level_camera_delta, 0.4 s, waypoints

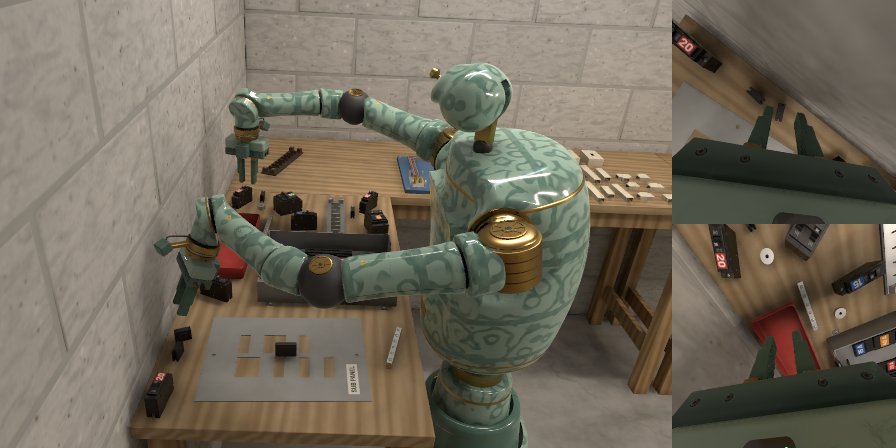R -221 648 1468, -1 100 -1, 97 1 -24, 24. L -291 711 956, -35 92 -16, -42 0 91, 31. Base. Camera 1661, 2 47 88, 100 -4 0

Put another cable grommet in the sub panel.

R500500500 L499566497501502500500 B500500500
